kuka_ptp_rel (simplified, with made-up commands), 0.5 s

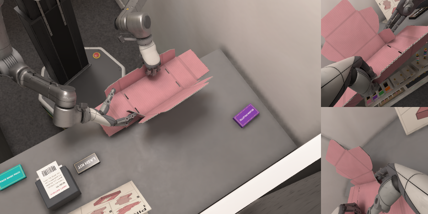R joints 0 13 -5 111 60 -66 59, 529 -118 959, -6 98 -19, 85 -4 -52, 104, tips 9 -10 133, 24 114 134, 6 113 135, -11 114 131. L joints 14 29 -57 118 1 -77 52, 469 83 887, -6 1 -100, -96 27 6, 0, tips 17 -42 133, 23 -57 135, 7 -57 134, -12 -53 130. Torso joints 893. Base. Camera 951 -451 2170, -23 32 -92, 74 68 5

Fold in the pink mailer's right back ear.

R: PTP_REL {A1 1.71, A2 0.15, A3 -9.18, A4 -3.31, A5 -3.38, A6 12.04, A7 2.80}
R: SET_index({index_x -0.3, index_y -1.8, index_z 1.4})
L: PTP_REL {A1 0.02, A2 -0.03, A3 -0.01, A4 -0.08, A5 -0.01, A6 0.03, A7 0.01}
L: GRIP(0.4)
L: SET_thumb({thumb_x -1.0, thumb_y 0.0, thumb_z 0.5})
L: SET_ring({ring_x 0.5, ring_y -1.1, ring_z 0.5})
